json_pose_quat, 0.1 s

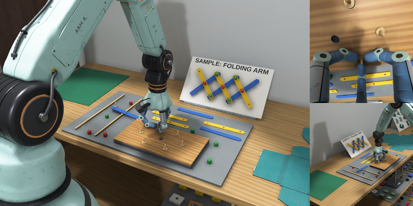R 453 -30 32, -1 0 -100, 65 76 -1, 15, tips 0 -16 133, 13 8 133, -13 9 133. Base. Camera -335 -472 618, 76 44 -47, 49 -87 -1
{"arm": {"position": [0.453, -0.030, 0.032], "rotation": [0.004, -0.343, -0.939, 0.001], "gripper": 0.015, "thumb": [0.000, -0.016, 0.133], "index": [0.013, 0.008, 0.133], "middle": [-0.013, 0.009, 0.133]}, "base": [0.000, 0.000, 0.000]}

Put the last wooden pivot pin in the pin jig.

{"arm": {"position": [0.453, -0.030, 0.038], "thumb": [0.000, -0.015, 0.133], "middle": [-0.013, 0.008, 0.133]}}
